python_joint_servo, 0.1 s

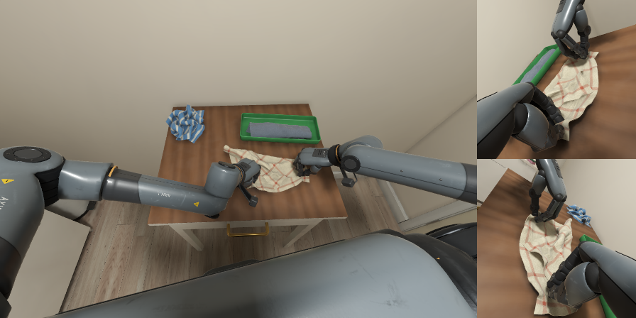R joints -18 86 -19 126 83 -25 -27, 401 -312 834, 3 3 -100, 65 76 5, 0, tips 15 39 124, 24 50 125, 6 51 125, -13 51 121. L joints 66 32 -104 112 12 -49 83, 406 -122 833, 3 -4 -100, -69 73 -5, 0, tips 18 -43 121, 24 -57 124, 6 -57 124, -13 -53 121. Torso joints 695. Base. Head -13 56. Camera 119 -16 1437, 54 -12 -83, -22 -98 0
right.servo_j([-0.316, 1.503, -0.331, 2.193, 1.455, -0.443, -0.475])
right.gripper.move(0.000)
right.move_thumb(0.015, 0.039, 0.124)
right.move_index(0.024, 0.050, 0.125)
right.move_middle(0.006, 0.051, 0.125)
right.move_ring(-0.013, 0.051, 0.121)
left.servo_j([1.158, 0.557, -1.820, 1.949, 0.214, -0.857, 1.441])
left.gripper.move(0.000)
left.move_thumb(0.018, -0.043, 0.121)
left.move_index(0.024, -0.057, 0.124)
left.move_middle(0.006, -0.057, 0.124)
left.move_ring(-0.013, -0.053, 0.121)
torso.move(0.695)
base.move(0.000, 0.000, 0.000)
head.move(-0.223, 0.985)

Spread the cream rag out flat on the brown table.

right.servo_j([-0.344, 1.509, -0.322, 2.207, 1.397, -0.416, -0.415])
right.gripper.move(0.012)
right.move_thumb(0.015, 0.030, 0.123)
right.move_index(0.025, 0.064, 0.126)
right.move_middle(0.006, 0.061, 0.125)
right.move_ring(-0.014, 0.061, 0.121)
left.move_thumb(0.019, -0.051, 0.118)
left.move_index(0.023, -0.050, 0.121)
left.move_middle(0.006, -0.055, 0.123)
